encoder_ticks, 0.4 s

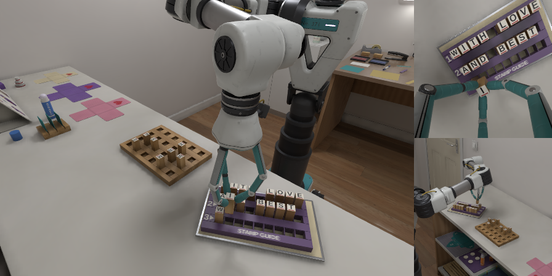R joints 108 10 -103 82 102 -82 14, 652 53 103, 2 0 -100, 56 83 1, 17, tips 0 -16 199, 12 7 199, -14 8 199. Torso joints 278. Base. Camera 950 220 477, -66 -51 -56, -61 79 0
3274,2165,881,2981,3211,1119,2204,17,0,-16,199,12,7,199,-14,8,199,278,0,0,2048

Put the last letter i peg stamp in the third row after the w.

3251,2162,851,2994,3181,1158,2217,3,0,-12,198,10,6,198,-9,3,198,278,0,0,2048
